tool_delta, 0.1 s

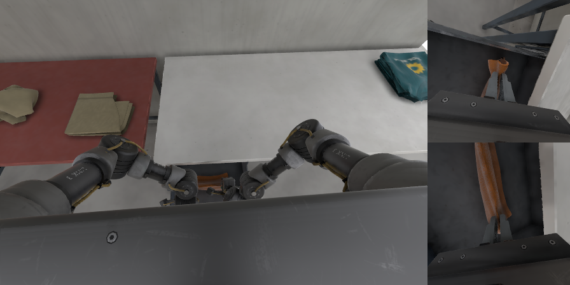R 45 828 210, -18 87 46, -5 -48 88, 7. L -135 829 202, -16 87 47, -4 -48 88, 7. Base. Camera 1583, 0 88 47, 100 0 0

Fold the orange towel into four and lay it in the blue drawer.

R499494500503501501497 L499494500503501500497 B500500500
